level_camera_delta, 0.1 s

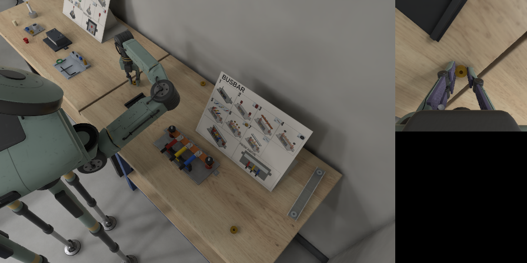R -318 1062 1061, 0 100 0, -100 0 7, 25. Base. Camera 1086, 0 82 58, 100 0 0

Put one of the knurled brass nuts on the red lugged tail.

R500484500500500500489 B500500500
